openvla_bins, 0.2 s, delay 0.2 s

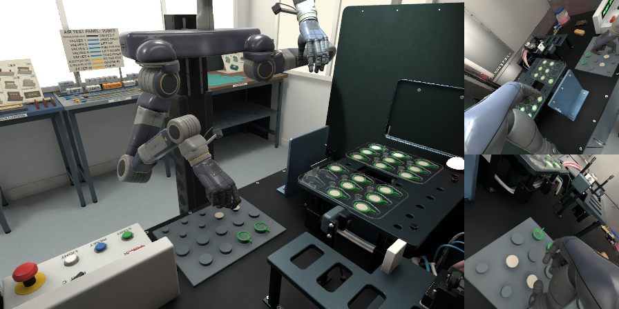R -28 143 780, 1 90 44, 77 27 -57, 19, tips 17 23 107, 17 70 108, 7 43 74, -10 41 66, -21 39 60. L 244 -295 931, 1 90 44, -16 -44 88, 96, tips 15 12 123, 21 -106 124, 4 -106 125, -13 -107 122, -28 -104 102. Base. Camera 1323, 0 -90 -44

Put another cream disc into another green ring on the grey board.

129 132 129 128 128 128 51 128 128 128 128 128 128 128 128 128 128 128 128 128 128 128 128 128 128 128 128 128 255 128 128 128 128 128 128 128 128 128 128 128 128 128 128 128 128 128 128
